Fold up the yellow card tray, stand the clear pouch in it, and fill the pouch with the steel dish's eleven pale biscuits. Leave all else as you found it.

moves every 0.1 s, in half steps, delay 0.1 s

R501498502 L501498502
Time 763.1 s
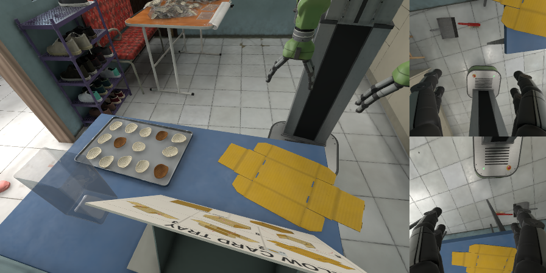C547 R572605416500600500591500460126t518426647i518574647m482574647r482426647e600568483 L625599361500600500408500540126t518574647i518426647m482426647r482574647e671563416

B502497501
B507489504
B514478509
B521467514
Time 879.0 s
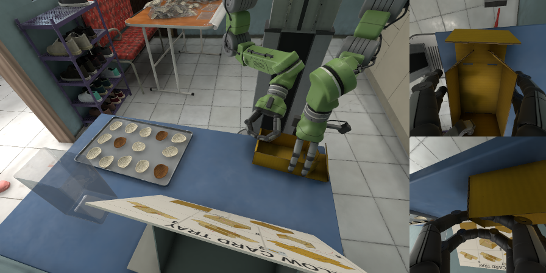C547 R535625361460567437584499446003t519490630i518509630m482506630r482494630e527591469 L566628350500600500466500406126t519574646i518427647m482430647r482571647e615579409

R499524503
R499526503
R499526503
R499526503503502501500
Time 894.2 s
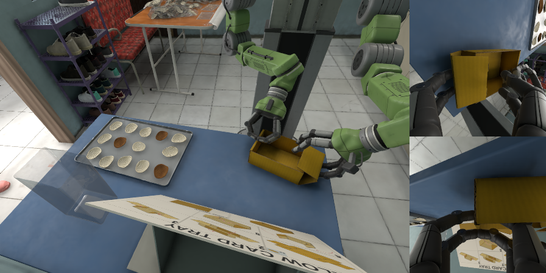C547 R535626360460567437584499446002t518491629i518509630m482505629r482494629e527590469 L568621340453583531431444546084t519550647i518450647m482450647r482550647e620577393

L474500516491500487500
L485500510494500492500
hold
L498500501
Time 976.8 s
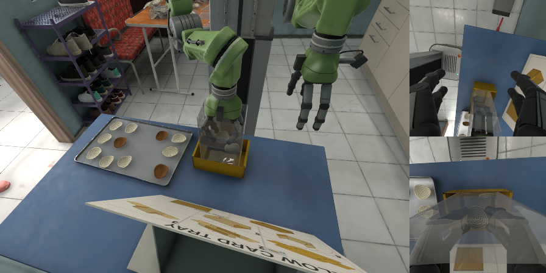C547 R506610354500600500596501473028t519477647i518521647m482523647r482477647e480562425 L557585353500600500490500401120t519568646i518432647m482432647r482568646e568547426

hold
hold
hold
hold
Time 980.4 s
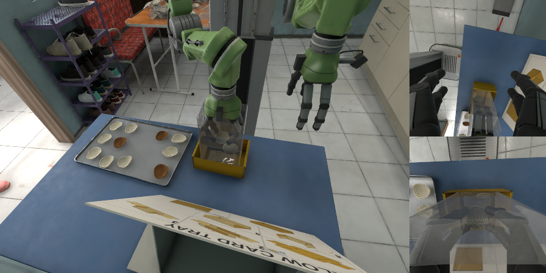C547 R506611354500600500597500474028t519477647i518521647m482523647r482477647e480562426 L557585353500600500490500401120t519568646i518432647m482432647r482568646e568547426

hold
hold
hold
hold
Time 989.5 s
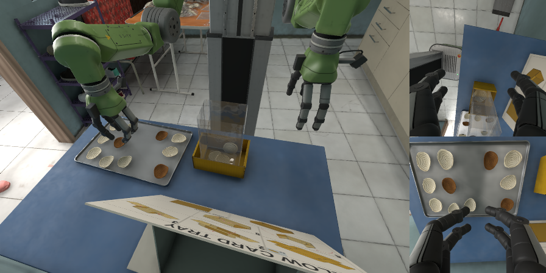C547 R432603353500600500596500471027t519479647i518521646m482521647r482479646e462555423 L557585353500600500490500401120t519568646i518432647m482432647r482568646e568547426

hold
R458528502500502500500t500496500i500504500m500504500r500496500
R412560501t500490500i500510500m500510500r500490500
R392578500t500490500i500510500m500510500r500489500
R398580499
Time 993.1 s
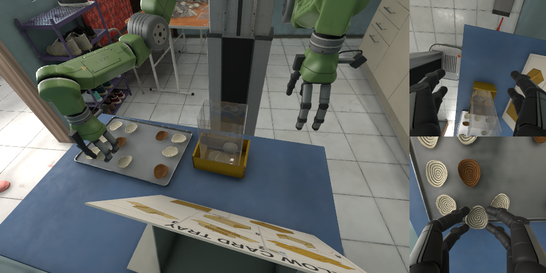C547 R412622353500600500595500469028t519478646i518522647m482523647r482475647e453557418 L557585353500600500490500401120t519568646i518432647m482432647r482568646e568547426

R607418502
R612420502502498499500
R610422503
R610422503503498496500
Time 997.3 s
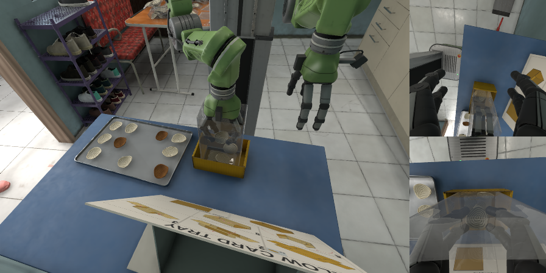C547 R506610354500600500596500474028t519478646i518522647m482523647r482475647e480562425 L557585353500600500490500401120t519568646i518432647m482432647r482568646e568547426

hold
hold
hold
hold
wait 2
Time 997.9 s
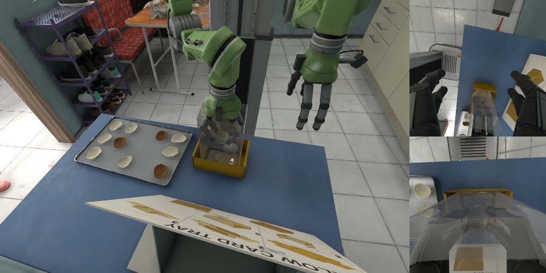C547 R506610354500600500596500474028t519478646i518522647m482523647r482475647e480562425 L557585353500600500490500401120t519568646i518432647m482432647r482568646e568547426

hold
hold
hold
hold
hold
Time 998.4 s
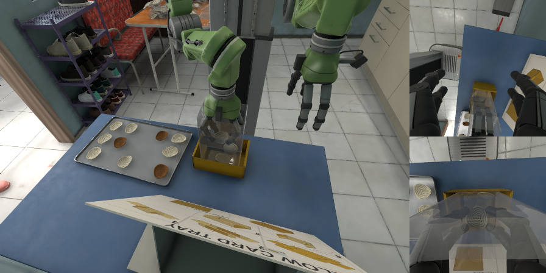C547 R506610354500600500596500474028t519478646i518522647m482523647r482475647e480562425 L557585353500600500490500401120t519568646i518432647m482432647r482568646e568547426

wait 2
Rt500503499r500503499
Rt500499500i500500499m500500499r500500499
Rt500493500i500506500m500506500r500495500
Rt500489500i500510500m500510500r500492500
Ri500510500
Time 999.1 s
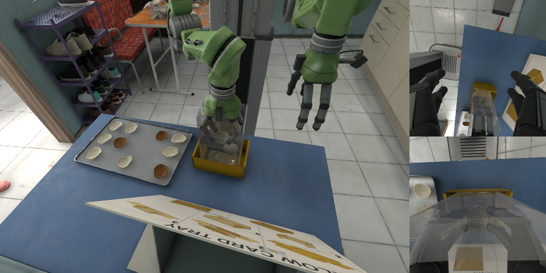C547 R506610354500600500596500474035t519474646i518525646m482526646r482472647e480562425 L557585353500600500490500401120t519568646i518432647m482432647r482568646e568547426

Rt500495500i500506500m500506500
hold
hold
hold
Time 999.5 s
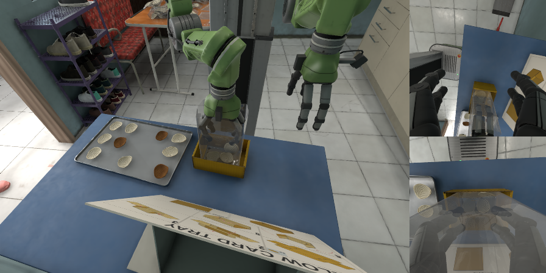C547 R506610354500600500596500474049t519467646i518533646m482533646r482467647e480562425 L557585353500600500490500401120t519568646i518432647m482432647r482568646e568547426

hold
R499498503t500505500i500495500m500495500r500506500
R499496503t500511500i500489500m500489500r500511500
Rt500506499i500491499m500491499r500509499
R501496502t500517495i500475492m500474492r500525492
R501490502t500527489i500462482m500462482r500538482
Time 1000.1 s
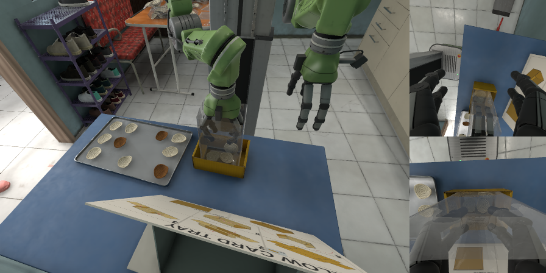C547 R506610354500600500596500474033t519475646i518525646m482525646r482475646e480562425 L557585353500600500490500401120t519568646i518432647m482432647r482568646e568547426

R499476503t500525489i500466483m500466483r500534483
R498436501t500489505i500516507m500515507r500484507
R498400501i500520509
R499422503m500515506
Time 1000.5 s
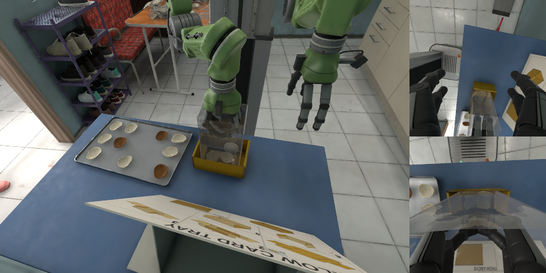C547 R506604354500600500596500474000t519490642i518503639m482506641r482494641e480560425 L557585353500600500490500401120t519568646i518432647m482432647r482568646e568547426

R499470503r500493502
hold
R499500503500500500500
R499500503
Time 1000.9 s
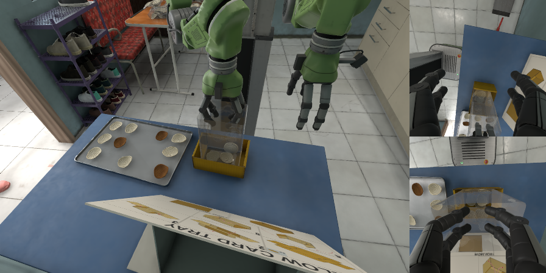C547 R506594354500600500596500474026t519479646i518521646m482521646r482479647e481556423 L557585353500600500490500401120t519568646i518432647m482432647r482568646e568547426

R501500502
R501468502
R499424503
R476410501501502502500
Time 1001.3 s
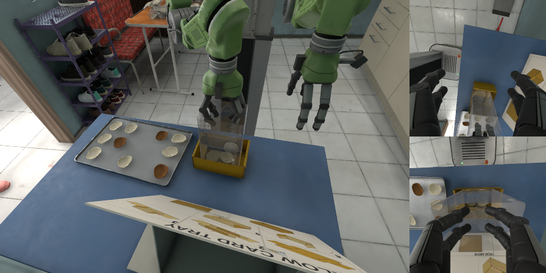C547 R506592354500600500596500474027t519478647i518521646m482521647r482479647e481555423 L557585353500600500490500401120t519568646i518432647m482432647r482568646e568547426

R430434501501506502500
R392464500500508500500
R375488498500510500500
R370506498501510502500
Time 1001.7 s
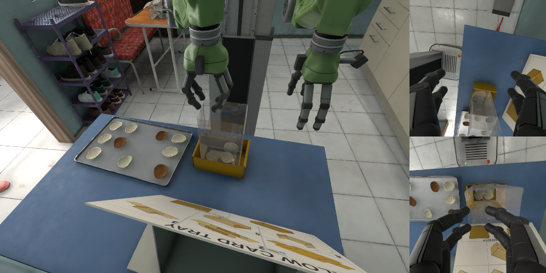C547 R497578354500600500596500471027t519478647i518521646m482521647r482479647e477544424 L557585353500600500490500401120t519568646i518432647m482432647r482568646e568547426

R373522499501510502500
R379542498501510502500
R386564499499512503500
R394580500499512503500
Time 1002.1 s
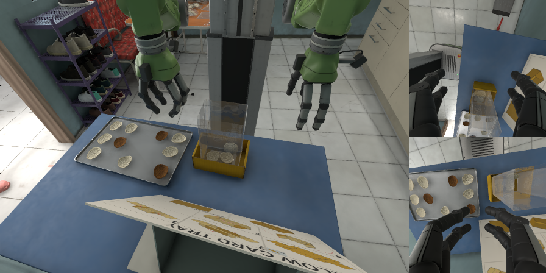C547 R467582353501600500593499464027t519478647i518521646m482521647r482479647e471546425 L557585353500600500490500401120t519568646i518432647m482432647r482568646e568547426

R399586501499512503500
R419572500499510503500
R457540500
hold
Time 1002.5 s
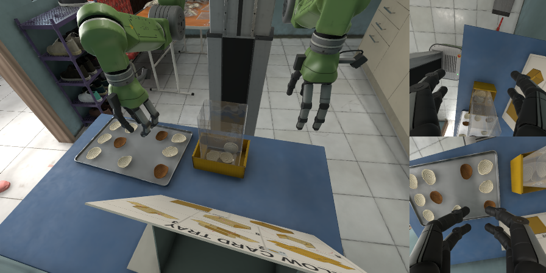C547 R447598353501600501590500456027t519478647i518521646m482521647r482479647e466555425 L557585353500600500490500401120t519568646i518432647m482432647r482568646e568547426

hold
R502498504
hold
R496504500t500498500i500502500m500503500r500497500
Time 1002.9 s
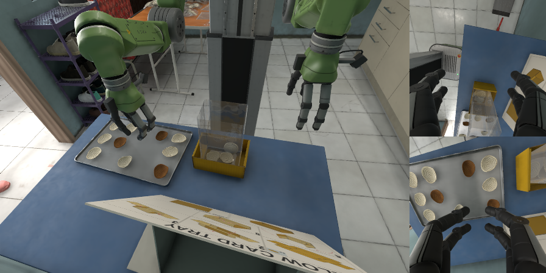C547 R445600353500600500590500456027t519478647i518521646m482521647r482479647e466556425 L557585353500600500490500401120t519568646i518432647m482432647r482568646e568547426

R463532499500504500500t500492500i500508500m500508500r500492500
R426566501500508500500t500490500i500510500m500510500r500490500
R408588501499510498500
R410594500497512499500
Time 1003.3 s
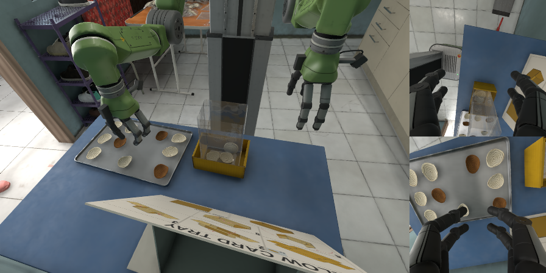C547 R438607353500600501588501453040t519472647i518528647m482527647r482472647e464557424 L557585353500600500490500401120t519568646i518432647m482432647r482568646e568547426

R435590500
R464582501
R488556502
R499530503
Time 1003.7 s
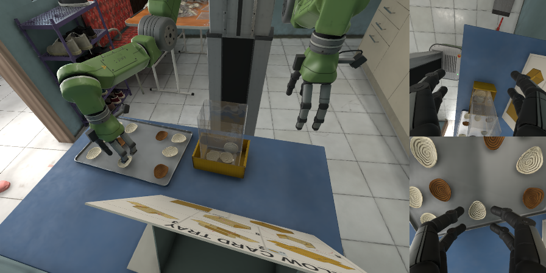C547 R424626352501600501586499449048t519468647i518532647m482531647r482468647e459560421 L557585353500600500490500401120t519568646i518432647m482432647r482568646e568547426

hold
R501502502
hold
hold
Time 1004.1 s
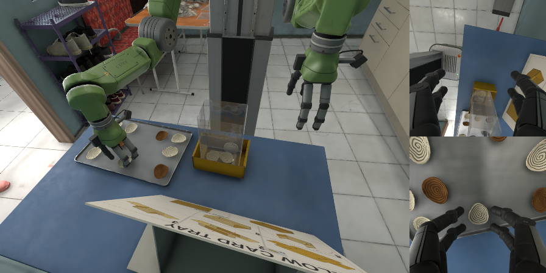C547 R424630352500600500586500449048t519468647i518532647m482531647r482468647e459561421 L557585353500600500490500401120t519568646i518432647m482432647r482568646e568547426

R502518499t500502500i500498500m500498500r500502500
R504532498t500505500i500495500m500495500r500505500
R504526500r500505500
Rt500505500i500495500m500495500r500505500
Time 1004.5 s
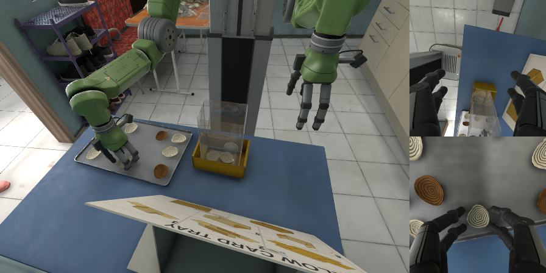C547 R424634352500600500586500449042t519471647i518529647m482529647r482471647e458561420 L557585353500600500490500401120t519568646i518432647m482432647r482568646e568547426

Rt500505500i500495500m500495500r500505500
Rt500505500i500495500m500495500r500505500
Rt500505500i500495500m500495500r500505500
Rt499500500i500495500m500495500r500505500
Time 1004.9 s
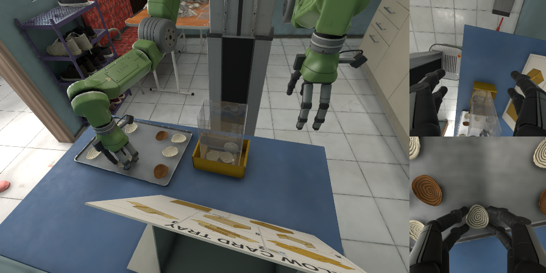C547 R424634352500600500586500449032t519477647i518524647m482524647r482476647e458561420 L557585353500600500490500401120t519568646i518432647m482432647r482568646e568547426

Rt500502499i500496499m500496499r500504499
R502500504r500503499
R502488504t500503499i500498499m500498499
R504468503m500498499
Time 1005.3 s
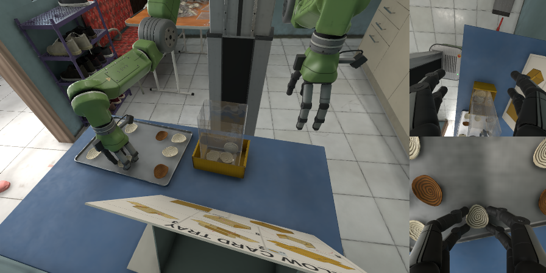C547 R424634352500600500586500449030t519477646i518523647m482523647r482477647e458561420 L557585353500600500490500401120t519568646i518432647m482432647r482568646e568547426

R513432502
R530404502500498500500
R560394502500494500500
R583398504503488501500
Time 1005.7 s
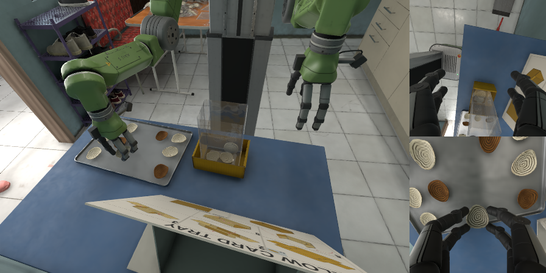C547 R428619352500600499586500450030t518477646i518524647m482523646r482477647e460560422 L557585353500600500490500401120t519568646i518432647m482432647r482568646e568547426

R595404504503488501500
R598406502502488499500
R601406503501488497500
R601406503503488496500
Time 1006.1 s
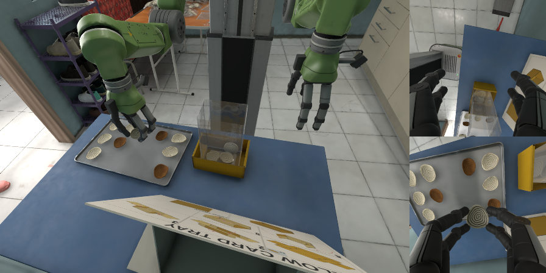C547 R448599353499600499590501457030t518477646i518524646m482523646r482477647e466557425 L557585353500600500490500401120t519568646i518432647m482432647r482568646e568547426

R604410504504488498500
R607418505502488499500
R609438506501488497500
R611460505501490497500
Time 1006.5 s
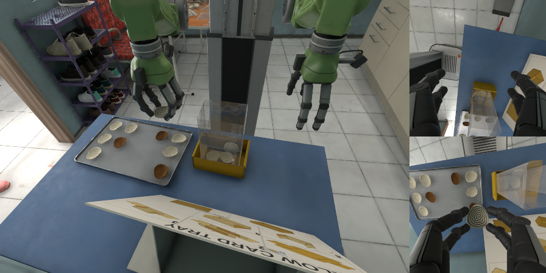C547 R469581353499600499594501465030t518477646i518524647m482523646r482477647e471548425 L557585353500600500490500401120t519568646i518432647m482432647r482568646e568547426

R613480504502492499500
R614494506502492499500
R614504506501492497500
R605516506501492497500
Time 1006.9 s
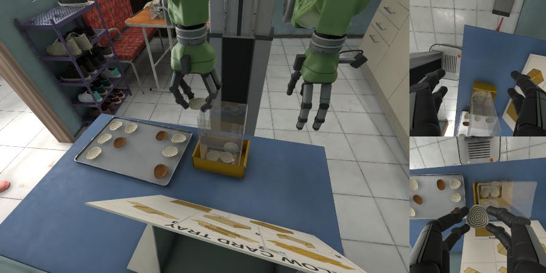C547 R493578354499600500596501471030t518477646i518524647m482523646r482477647e477543424 L557585353500600500490500401120t519568646i518432647m482432647r482568646e568547426

R573548505
R539584505
R514604504
R502608504
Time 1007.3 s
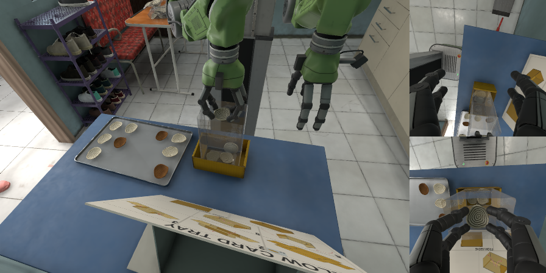C547 R506590354499600501596501473030t518477646i518524646m482523646r482477647e481551422 L557585353500600500490500401120t519568646i518432647m482432647r482568646e568547426

R499598503
R499580503
R499546503
hold
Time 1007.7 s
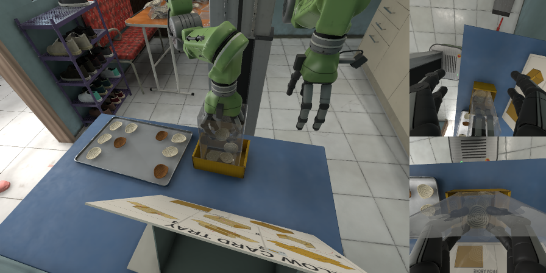C547 R506609354499600501596501473030t518477646i518524646m482523646r482477647e480561425 L557585353500600500490500401120t519568646i518432647m482432647r482568646e568547426

R498500501497498499500
hold
hold
Ri500497499m500497499
Rt500499500i500500499m500500499r500500499
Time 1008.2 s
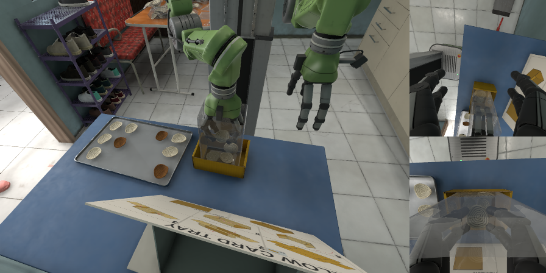C547 R506610354500600500597500474030t518477646i518524646m482523646r482477647e480562425 L557585353500600500490500401120t519568646i518432647m482432647r482568646e568547426

Rt500494500i500505500m500505500r500495500
Rt500491500i500508500m500509500r500491500
Rt500492500i500508500
Ri500505500
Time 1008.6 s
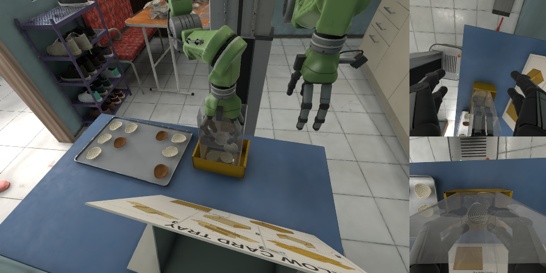C547 R506610354500600500597500474040t518472646i518527646m482527646r482473646e480562425 L557585353500600500490500401120t519568646i518432647m482432647r482568646e568547426

hold
hold
hold
hold
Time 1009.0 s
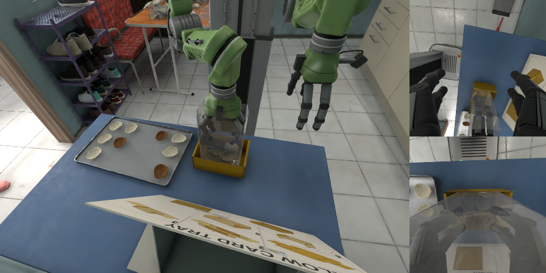C547 R506610354500600500597500474049t518468646i518532646m482532646r482468646e480562425 L557585353500600500490500401120t519568646i518432647m482432647r482568646e568547426

hold
hold
hold
hold
hold
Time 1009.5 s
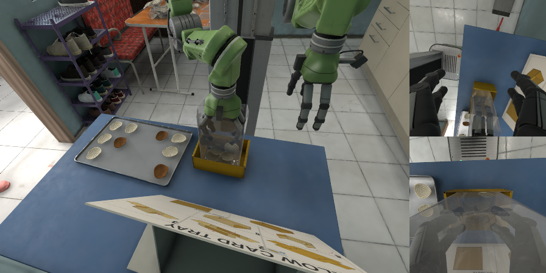C547 R506610354500600500597500474049t518467646i518532646m482532646r482468646e480562425 L557585353500600500490500401120t519568646i518432647m482432647r482568646e568547426

hold
Rt500502500i500498500m500498500r500502500
Rt500508500i500493500m500493500r500508500
R499496503t500502500i500499500m500499500r500501500
R499494503t500512497i500483496m500483496r500517496
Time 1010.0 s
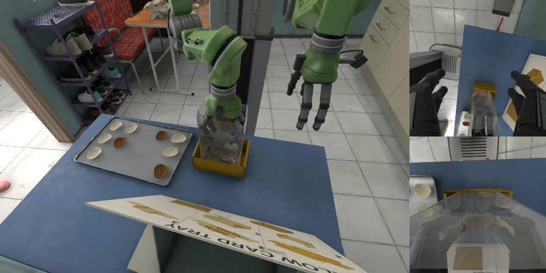C547 R506610354500600500597500474040t518472646i518529646m482528646r482472646e480562425 L557585353500600500490500401120t519568646i518432647m482432647r482568646e568547426

R499490503t500522492i500468488m500468488r500532487
R499478503t500529488i500460481m500460481r500540480
R499438503t500522490i500471485m500471485r500529485
R501400502t500487507i500519509m500516508r500484508
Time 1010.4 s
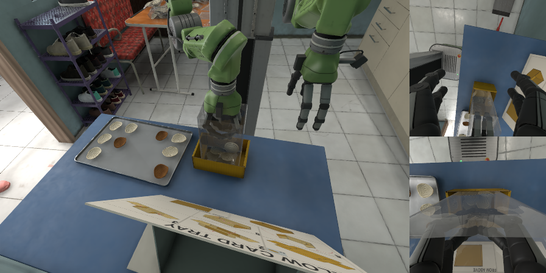C547 R506606355500600500597500474000t518492640i518502637m482505639r482495638e480561425 L557585353500600500490500401120t519568646i518432647m482432647r482568646e568547426

R500404500
R501450502t500488505
R499488503
Ri500503501r500497501
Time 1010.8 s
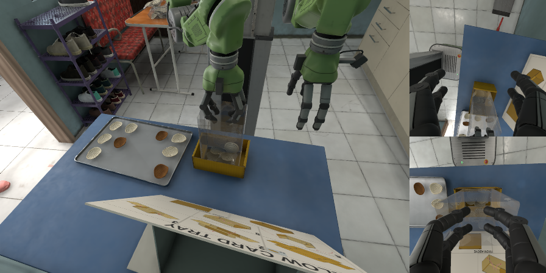C547 R506591355500600500597500474025t518479647i518520646m482520646r482480646e481555423 L557585353500600500490500401120t519568646i518432647m482432647r482568646e568547426

hold
R499488503
R499452503
R487428509500504500500
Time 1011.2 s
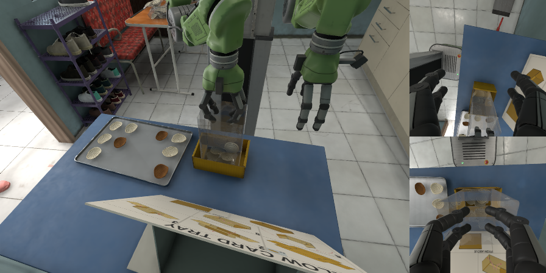C547 R506590354500600500597500474027t518478647i518521647m482521647r482479647e481554422 L557585353500600500490500401120t519568646i518432647m482432647r482568646e568547426

R454434529500516500500
R419458547500528500500
R399480558500536500500
R394498560501540502500
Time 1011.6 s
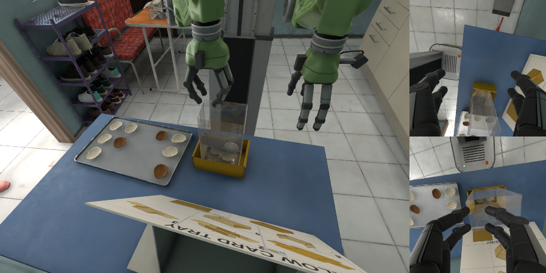C547 R495578361501600499592499461027t518478647i518521647m482521647r482479647e477544429 L557585353500600500490500401120t519568646i518432647m482432647r482568646e568547426

R397520559503542501500
R409544550503548501500
R435578536501554502500e493530551
R462588522501552502500e498516544
